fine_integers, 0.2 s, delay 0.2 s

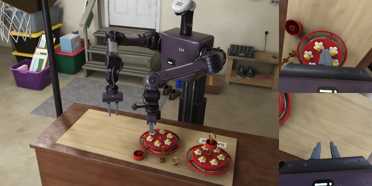R 595 -82 105, 13 16 -98, 77 -64 0, 28. L 560 162 87, 0 0 -100, -77 -64 0, 0. Base. Camera 1529 945 954, -66 -59 -46, -67 74 1
59515,-8238,10484,-27530,-12856,-2839,2759,55971,16230,8741,28466,-13249,-67,0,0,0,0

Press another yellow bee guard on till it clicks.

59318,-8279,10604,-27529,-12851,-2861,2759,58061,17277,7050,28483,-13251,-23,0,0,0,0
